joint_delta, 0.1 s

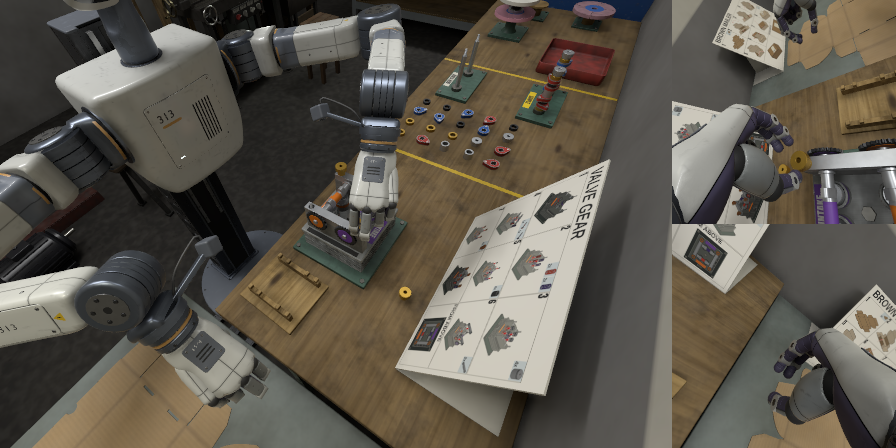R joints 105 65 -98 112 71 -67 49, 563 -284 136, 0 0 -100, 100 5 0, 24, tips 15 27 124, 23 66 126, 7 67 125, -9 40 66, -21 39 59. L joints 100 34 -88 93 101 -60 -4, 566 29 177, 0 -1 -100, -44 90 -1, 31, tips 16 -24 124, 24 -70 125, 6 -70 125, -10 -40 65, -22 -39 58. Torso joints 624. Camera 765 -271 657, -40 44 -80, 80 60 -6

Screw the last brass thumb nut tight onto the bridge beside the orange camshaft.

R500499500498500501499501t500500500i500500500m500500500l500500499 L497454502402492489493503t500501500i500498500m500499500r500500501l500500501
